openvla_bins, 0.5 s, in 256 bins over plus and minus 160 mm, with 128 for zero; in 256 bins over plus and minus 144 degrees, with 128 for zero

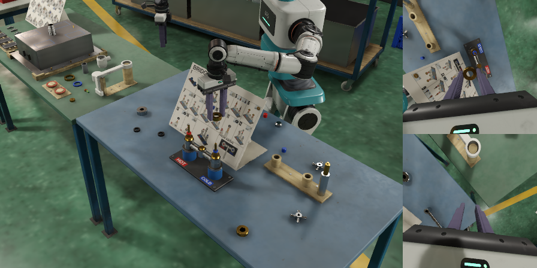R -190 -459 2200, 0 79 61, 11 -60 79, 32. L 54 -71 1593, 0 79 61, -87 30 -38, 40. Base. Camera 1168, 0 -79 -61

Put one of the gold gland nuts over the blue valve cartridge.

128 128 128 128 128 128 64 128 187 124 128 119 121 57 128 128 128
